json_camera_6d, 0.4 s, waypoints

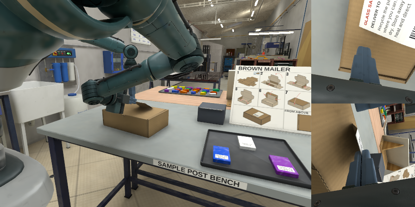R -94 -11 722, 49 11 86, 19 -98 2, 0. L -111 -27 829, 1 96 27, -52 24 -82, 0. Base. Camera 1157, 0 -97 -25
{"right": {"position": [-0.094, -0.011, 0.722], "rotation": [-0.851, -0.152, 0.502, 0.185, -0.983, 0.017], "gripper": 0.000}, "left": {"position": [-0.111, -0.027, 0.829], "rotation": [0.852, 0.138, -0.506, -0.524, 0.236, -0.818], "gripper": 0.000}, "base": [0.000, 0.000, 0.000]}

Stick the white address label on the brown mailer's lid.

{"right": {"position": [-0.097, 0.013, 0.722], "rotation": [-0.852, -0.152, 0.501, 0.185, -0.983, 0.018], "gripper": 0.000}, "left": {"position": [-0.103, -0.025, 0.825], "rotation": [0.852, 0.138, -0.506, -0.524, 0.237, -0.818], "gripper": 0.000}, "base": [0.000, 0.000, 0.000]}
